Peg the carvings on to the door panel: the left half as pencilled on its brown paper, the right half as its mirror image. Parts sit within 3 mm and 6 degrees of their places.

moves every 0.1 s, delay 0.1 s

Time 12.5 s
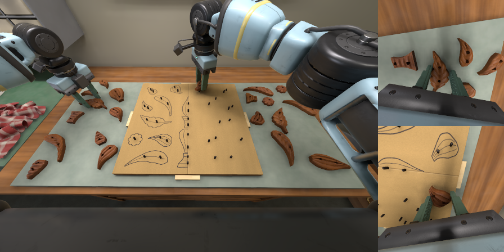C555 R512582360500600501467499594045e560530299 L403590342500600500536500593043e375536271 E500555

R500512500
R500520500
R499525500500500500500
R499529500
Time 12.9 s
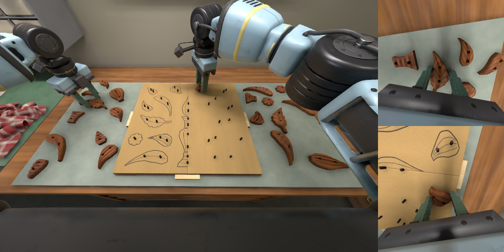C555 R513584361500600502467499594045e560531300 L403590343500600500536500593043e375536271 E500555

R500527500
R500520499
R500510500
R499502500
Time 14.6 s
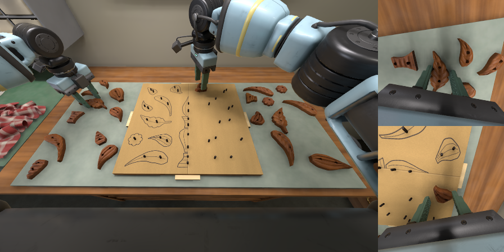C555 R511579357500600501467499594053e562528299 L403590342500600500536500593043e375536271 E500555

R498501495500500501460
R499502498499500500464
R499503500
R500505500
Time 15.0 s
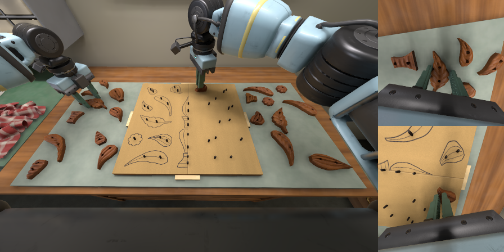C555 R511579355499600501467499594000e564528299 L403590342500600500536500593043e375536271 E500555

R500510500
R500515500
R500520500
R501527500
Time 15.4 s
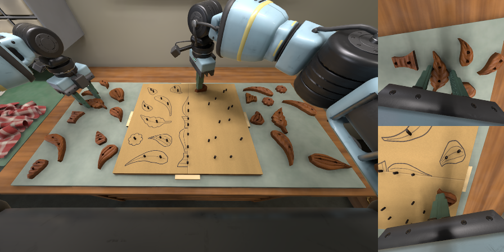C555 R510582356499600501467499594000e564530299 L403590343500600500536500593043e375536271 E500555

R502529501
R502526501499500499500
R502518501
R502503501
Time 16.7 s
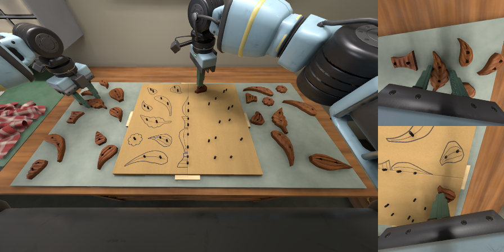C555 R511578355500600501467499594000e564528299 L403590342500600500536500593043e375536271 E500555

R524498495500508500540 L510475498500505500500e503486502
R532500494500512500534 L519480496500511500500
R539501493500514500500 L531487493500519500500
R543501492499515500500 L543492490500527500500
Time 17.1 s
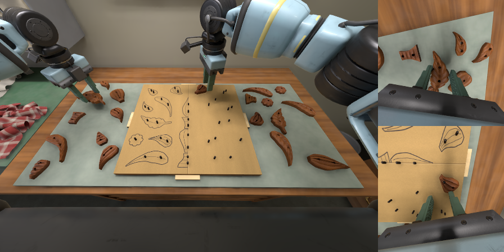C555 R520579354500600501479499598045e574528298 L407582342500600500544500590043e376533272 E500555

R543500492500515500500 L553495488500532500500
R543500492500515500500 L558499487499535500500e518497517
R543500492500515500500e536496487 L559500487500535500500e522495519
R544500491499516500500 L560500488500536500500
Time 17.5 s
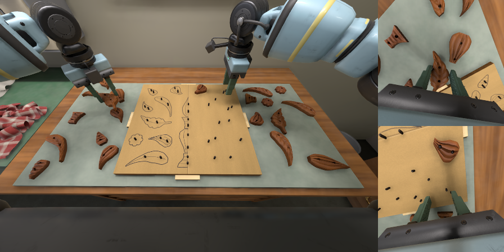C555 R539579350500600501502499600050e592528293 L429579337500600500580500560043e381531277 E500555

R543499491500516500500 L559500487500536500500
R542500492500515500500 L559501487500535500500
R542500492500515500500 L559500488500535499500e534498520
R543500492500515500500 L558500488500536499500e537496519
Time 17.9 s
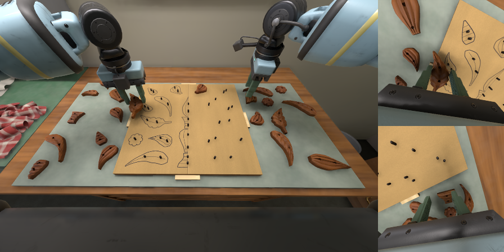C555 R559578346500600501526499597050e608527286 L456579332499600500600501509043e394531287 E500555

R544500492500515500500 L559500487500536500500
R543500492499515500500 L559500487500535500500
R542499492499516500500 L559499488500536499500
R543500491500516500500 L559500488500536499500e548500511
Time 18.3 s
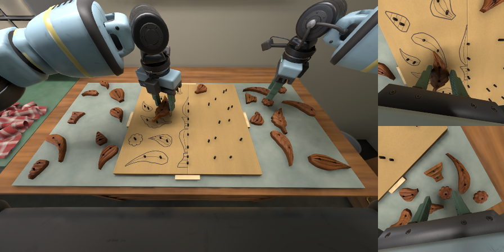C555 R578578343500600501548499588050e619528277 L483579326499600500589501455043e413530295 E500555

R543501492500515500500 L559500488500535500500e552499508
R543501492500515500500e517499480 L559500487501535500500e552498504
R541501492500515500500 L557501488501535499500
R538502492500514499500 L552501489500532499500
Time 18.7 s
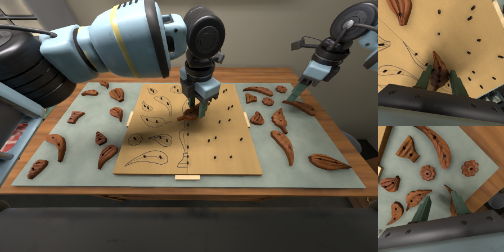C555 R597578339500600501568500574050e628528267 L509579321499600500552500415043e436530299 E500555

R531507494500511499500 L543504491500526499500
R524510496500508500500 L533505493501520499500
R515510497500505500500 L521505496501513500500
R508509498500503500500 L511504498500507500500
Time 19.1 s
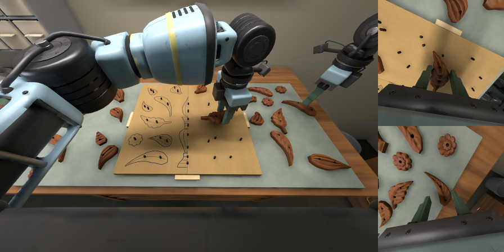C555 R611581336500600501580499561050e633530261 L529581317500600500513500401043e454532297 E500555

R503506499
R500503500 L500502500
R499501501 L500501500
hold
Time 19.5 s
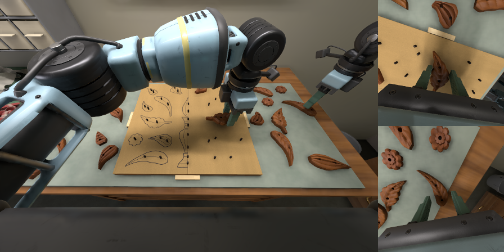C555 R614584336500600501581499558050e634531260 L532582316500600500507500400043e457532297 E500555

R500500500
hold
R500501500
R500505500 L500501501
R500509500 L500502502
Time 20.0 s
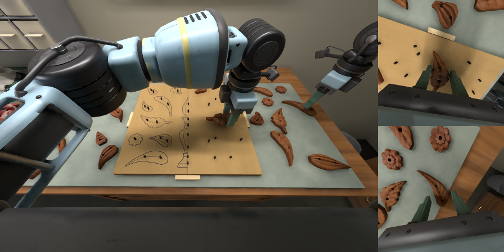C555 R614584336500600501581499558050e634531261 L532582316500600500507500400043e457532297 E500555

R500511499 L500502502
R500511499 L500502501
R500509500 L500503501
R499506500 L500504500
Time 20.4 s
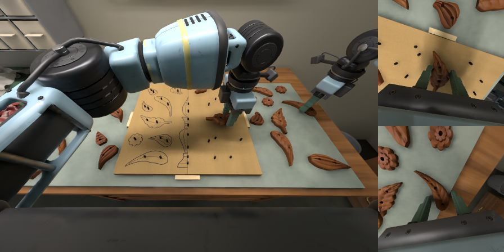C555 R614589336500600501581499558050e634533260 L532583317500600500507500400043e458533297 E500555

R499503500 L500505500
R500501500500500500460 L500507500e499500500
R500500500500500500460 L500512500
R500501501500500500460 L500519500
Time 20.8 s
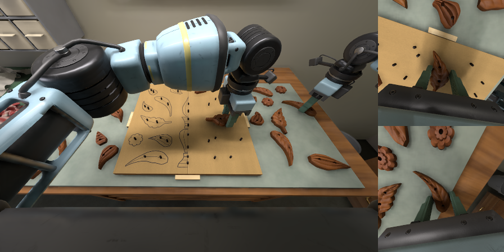C555 R613590336500600501581499558037e634534261 L532585317500600500507500400043e458533297 E500555

R500501501500500500490 L499523500
R500501501500500500490 L499526500
R501501501500500500490 L499523499
L499517499
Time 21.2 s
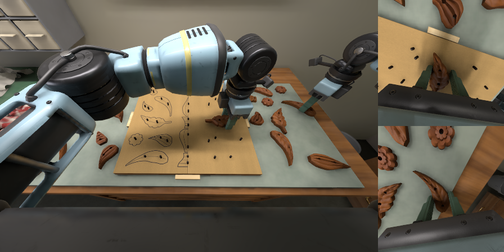C555 R613590336500600502581499558036e634534261 L532588318500600501508501400043e458535297 E500555

L498509499
L498502499
R500501501 L498500499
hold
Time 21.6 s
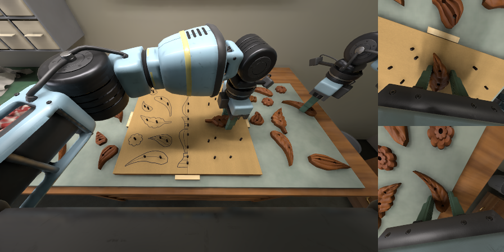C555 R613590336500600501581500558036e634534261 L532588317500600501508501400043e458535297 E500555

hold
L498500499499501500510
L498500499499501500508
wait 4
L500500500
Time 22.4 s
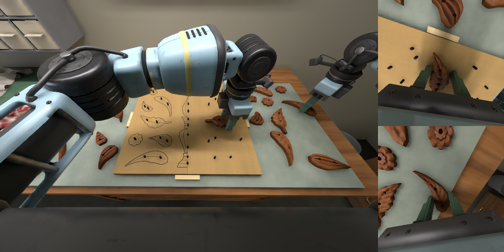C555 R613590336500600501581499559036e634534261 L532588317500600500507501400051e457535297 E500555

hold
L501493500500500500500
L501479501
L503477502501499500500
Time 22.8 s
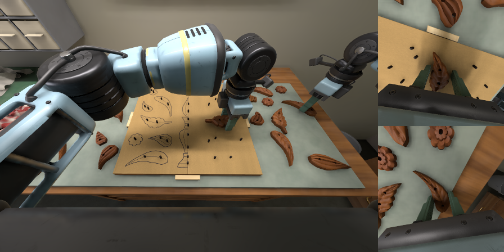C555 R613590336500600501581499559036e634534261 L532587317500600500507500400051e457535297 E500555

L507487504
L508497504500500501460
L507500504500500501460
L504501502500500500460
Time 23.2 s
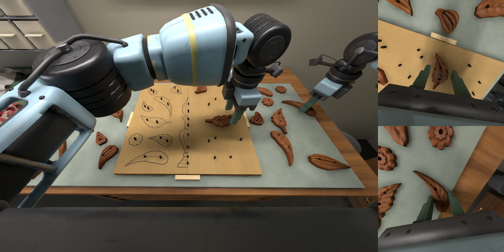C555 R613590336500600501581499559036e634534261 L534581318499600501508501400047e461532296 E500555

L501501501500500500468
L500503501
L500505501e500499500
L500509500
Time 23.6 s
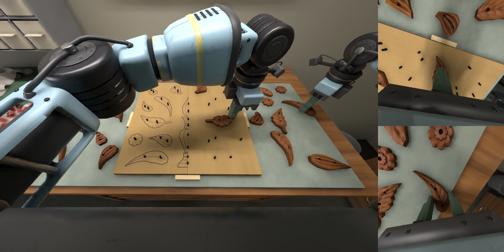C555 R613590336500600501581499559036e634534261 L535581319499600501508501400000e462532295 E500555

L500514500
L500518499
L499524499
L498526499
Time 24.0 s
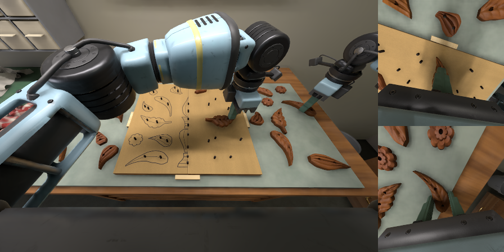C555 R613590336500600502581499558036e634534261 L536584319500600501508501400000e462533296 E500555

L498526499
L499518499
L499504500
L499494500
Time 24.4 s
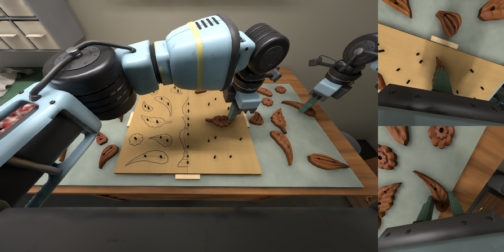C555 R613590336500600501581499558036e634534261 L536584319499600502508502400000e463533296 E500555

L499488499
L500488499
L500494500
L500498501
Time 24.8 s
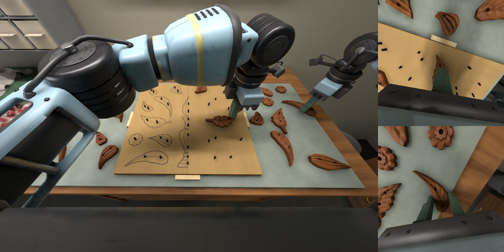C555 R613590336500600501581499558036e634534261 L535580319499600501508501400000e463532295 E500555

hold
hold
hold
L485502496e482497505
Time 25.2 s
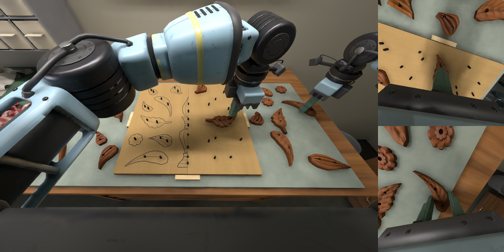C555 R613590336500600501581499558036e634534261 L535580319499600501508501400000e463531295 E500555

L471504492e466499509
Re500498500 L474507494e471504507
L486511497e483505503
L495515498
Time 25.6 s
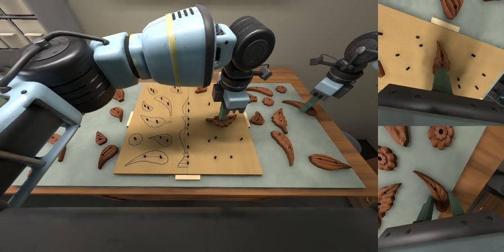C555 R614590336500600501581499558036e634533260 L526582316499600501508501400000e453531298 E500555

L499517499
L500522499499500500500
L501528499
L500527499
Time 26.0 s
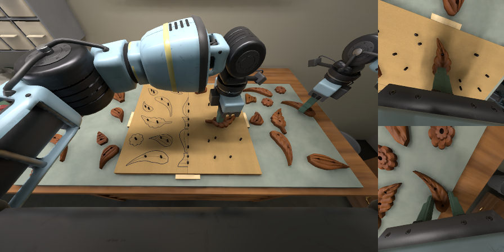C555 R613591336500600502581499558036e634533261 L526585317500600502508502400000e451534299 E500555

L500525499
L500512499
L500497499
L500490499
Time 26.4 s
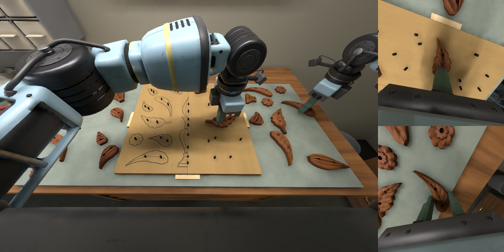C555 R613591336500600501581500559036e634533261 L525585317499600501508501400000e451534298 E500555

L500486500
L500491500
L500496500
hold
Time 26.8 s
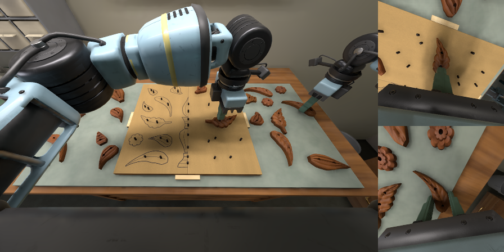C555 R613591336500600501581499558036e634533261 L525580316499600500508500400000e451532298 E500555

hold
hold
R500489500 L493499501500500500540
R499478500 L484499501500501500540e483496502
R491475497500498500500 L472499502500501500540
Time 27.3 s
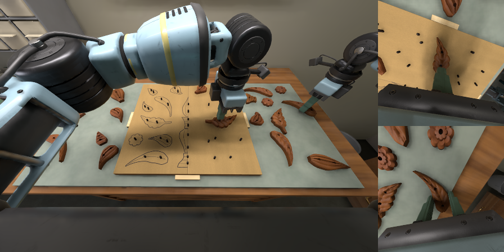C555 R613589336500600501581499558036e634533260 L524580316499600500508500400003e449532298 E500555

R481479493500497500500 L462499503500501500540
R468485489499495500500 L455499503500502500529
R457491485499493500500 L452500503
R449496482500492500500 L450500503500501500500e454501495
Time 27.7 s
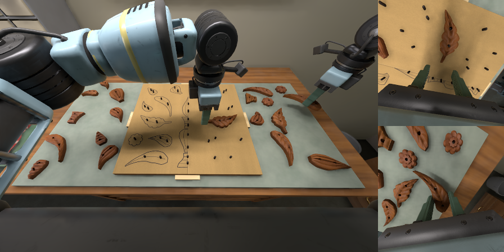C555 R605579333500600501578499562036e633530260 L508579317500600501505501400061e434531299 E500555

R444499479500491500500 L449500503500502500500e454499492
R442500478500491500500e490494513 L450500503500502501500e455501489
R442500478499491500500e487492516 L450500503500502501500e456501486
R442500479499491501500e483493520 L450500503e456502483
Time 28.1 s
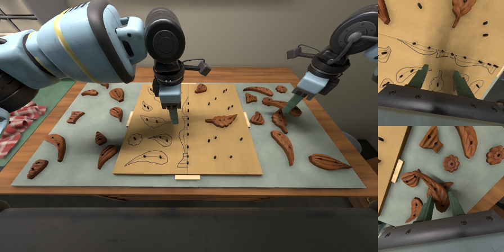C555 R581578324501600502569498572036e631528264 L486579318500600501503501400061e413531295 E500555

R442501479500491501500e480495523 L450501503499501500500e460503482
R442500479500491501500e476494525 L450500503500502500500e460503479
R442500479500490500500e471493527 L450500503500502500500e462503477
R442500479500490500500e466493528 L450500503e464502475
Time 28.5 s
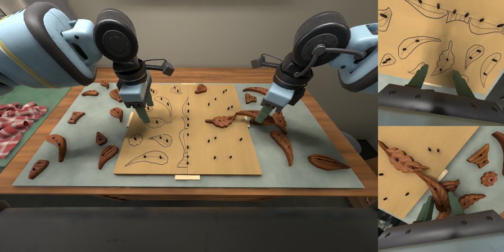C555 R555579314500600501559499581036e622525274 L464579319500600501500501400061e394533287 E500555

R442500479500491500500e462493528 L450500503500502501500e468501475
R442500479499491501500e458494527 L450501503500502501500e470501474
R443500478499491501500e453495525 L450500503500502500500
R442500478500491500500e449495523 L450500504
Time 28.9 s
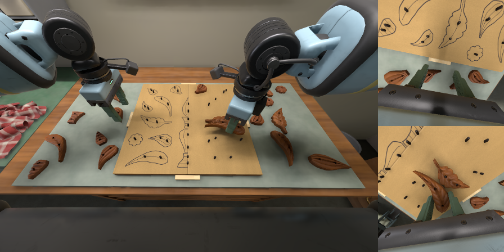C555 R529578305500600501546499589036e604522287 L441579321500600500498500400061e379533275 E500555

R442500479500491500500e447494519 L451500504500501501500
R442500479500491500500 L450500503500502501500
R443499480500491501500 L450500503
R445500480500491501500 L452502503500501500500
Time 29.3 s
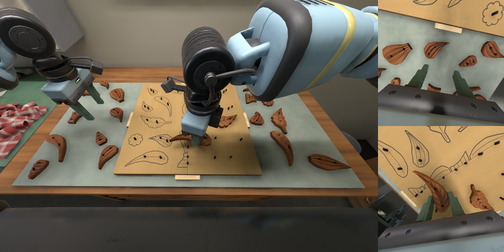C555 R504579295501600501533499594036e580519295 L419579322500600500495500400061e369534264 E500555

R449502481500491500500 L455503503500502500500
R457504484500493500500 L463506503
R468504488500495501500 L472509502
R480504493500497501500 L483510501
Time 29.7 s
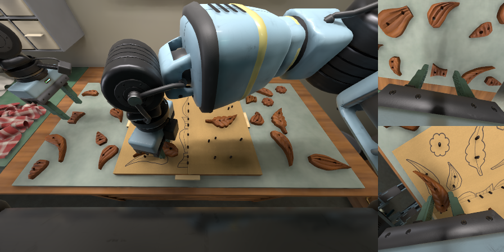C555 R481579287501600501521499598036e557520297 L399581323500600500493500400061e364536255 E500555

R490504497 L492509501
R496503499500499500500 L497506501
R499502500 L499503500
hold
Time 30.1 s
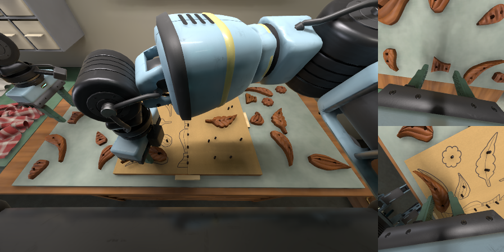C555 R475581284500600501518499598036e551521297 L394584323500600500493500400061e363538253 E500555

hold
R501500500
hold
L501501500500501500500
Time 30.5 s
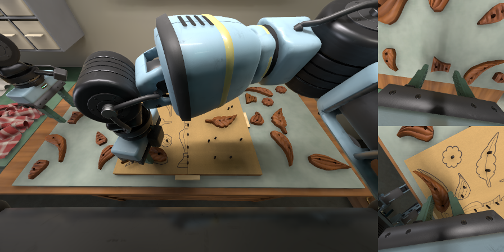C555 R475581284500600501518499598036e551522297 L394585323500600500493500400061e363538253 E500555

R499501500 L501505500
R499503501 L501509500
R499504501 L500510500
R500504500 L500510500
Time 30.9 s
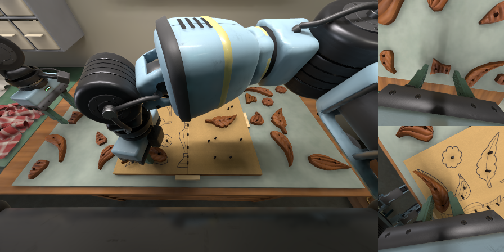C555 R475582285500600501518499598036e551522297 L394587323500600500492500400061e363538253 E500555

R500506500 L500509500
R500508500 L500506500
R500511500e499501500 L500503500
R500516500e500504501 L500502500500500500460
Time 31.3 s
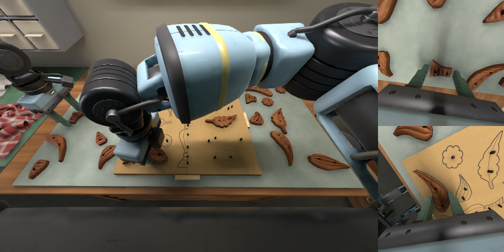C555 R475584285500600501518499598036e551523297 L394591323500600500492500400061e363539253 E500555

R501520500500500500500 L500501501500500500460
R501524500 L499501501500500500460
R501520500 L499501501500500500460
L500501501500500500490
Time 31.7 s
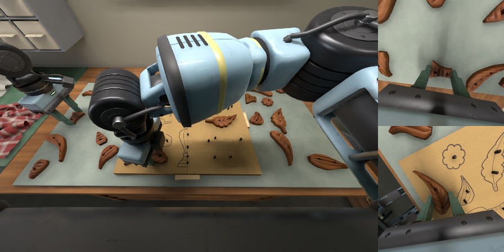C555 R475588285499600501518499598037e551524297 L394591323500600500492500400047e363540253 E500555

R501507500 L500501501500500500490
R501501500 L500501501500500500490
R501500499
hold
hold
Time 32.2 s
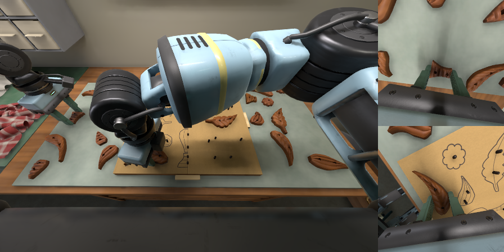C555 R475588285499600501518499598036e551524297 L394591323500600500492500400047e363540253 E500555

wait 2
R501500500500500499510
R501500500500500499508
hold
R500500500500500500500
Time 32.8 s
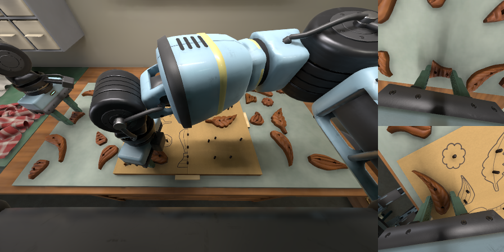C555 R475588285500600501518499598044e551524297 L394591323500600500492500400047e363540253 E500555

R500494500
R499483500
R503481499
R511489498
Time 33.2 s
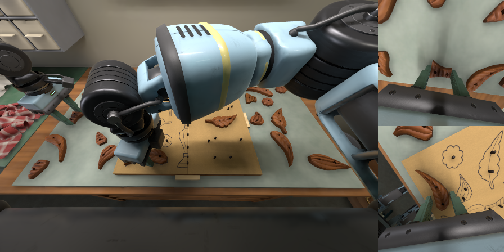C555 R475583285500600501518499598044e551522297 L394591323500600500492500400047e363540253 E500555

R514496498500500500460
R511500499500500500460
R506503499500500500465
R502505499
